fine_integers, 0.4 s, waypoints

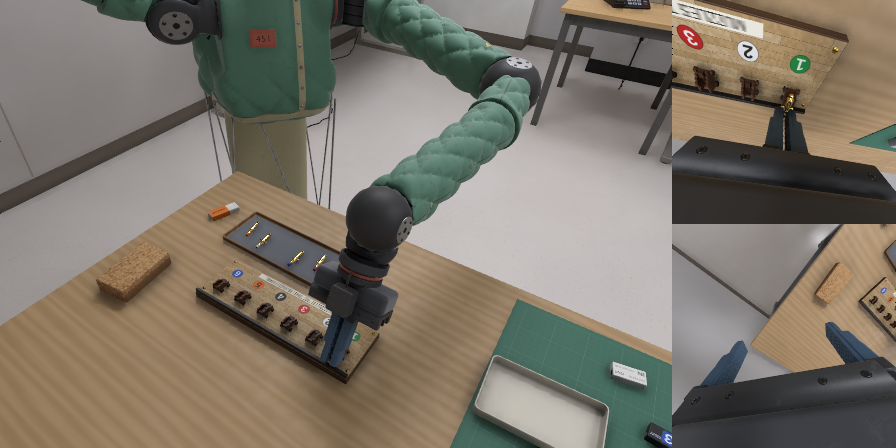R 691 -568 299, 0 0 -100, 0 100 0, 110. L 962 -130 37, 31 -39 -87, 79 61 0, 5. Camera 1333 -269 602, -73 27 -63, 32 95 3
69091,-56799,29907,17,-31399,-29,11000,96191,-13036,3727,11700,23837,-3108,473

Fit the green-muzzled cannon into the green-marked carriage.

69099,-56780,29909,15,-31407,-14,11000,96133,-12970,3377,11700,23835,-3105,19
